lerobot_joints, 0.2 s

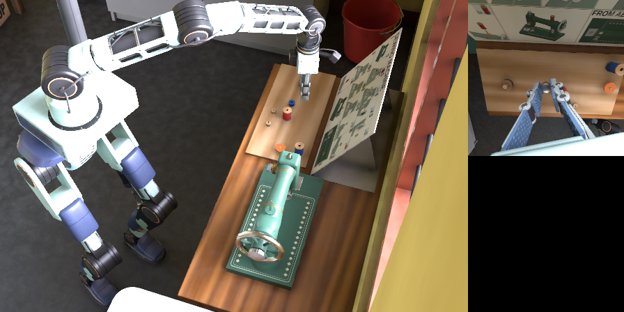R joints -48 67 20 49 -20 66 25, 412 559 98, 1 0 -100, 63 -78 0, 19. Torso joints 359. Base. Camera 1134 -585 1547, -40 45 -80, 76 65 -2
{"j1.pos": -47.8, "j2.pos": 66.9, "j3.pos": 19.8, "j4.pos": 48.8, "j5.pos": -20.1, "j6.pos": 66.5, "j7.pos": 25.1, "grip.pos": 14, "t1.pos": 359.4, "forward.pos": 0.0, "left.pos": 0.0, "turn_left.pos": 0.0}

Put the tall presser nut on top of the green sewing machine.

{"j1.pos": -42.9, "j2.pos": 61.2, "j3.pos": 21.7, "j4.pos": 55.3, "j5.pos": -20.7, "j6.pos": 67.0, "j7.pos": 15.0, "grip.pos": 7, "t1.pos": 359.4, "forward.pos": 0.1, "left.pos": -0.1, "turn_left.pos": 0.0}
